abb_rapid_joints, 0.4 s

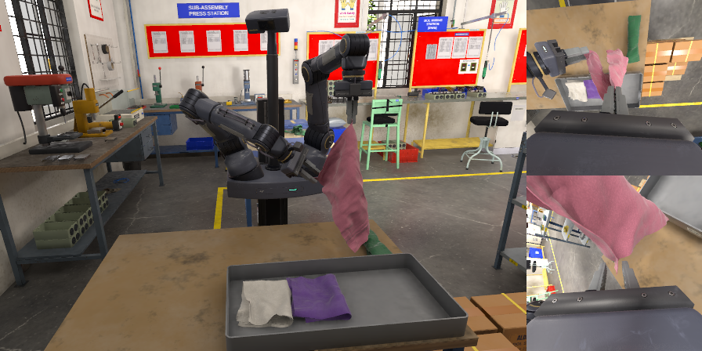R joints 10 48 45 92 -5 42 -16, 473 86 284, -6 76 -65, 63 -48 -61, 28. L joints -47 39 -69 53 18 101 162, 519 189 482, 5 0 -100, 16 99 1, 2. Torso joints 579. Base. Camera 1575 -180 665, -95 7 -32, 9 100 -3
T_ROB_R: MoveAbsJ [10.3,48.1,44.9,92.0,-4.8,42.0,-15.7], vmax, fine, tool0;
T_ROB_R: g_MoveTo 27.8;
T_ROB_L: MoveAbsJ [-47.3,39.4,-68.8,52.8,18.0,101.4,162.2], vmax, fine, tool0;
T_ROB_L: g_MoveTo 1.9;
Set_torso [579.0];
Set_base [0.0,0.0,0.0];

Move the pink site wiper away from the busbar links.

T_ROB_R: MoveAbsJ [9.5,49.0,44.3,92.2,-5.2,40.8,-15.5], vmax, fine, tool0;
T_ROB_L: MoveAbsJ [-47.3,39.4,-68.8,52.8,18.0,101.4,162.3], vmax, fine, tool0;
T_ROB_L: g_MoveTo 0.7;
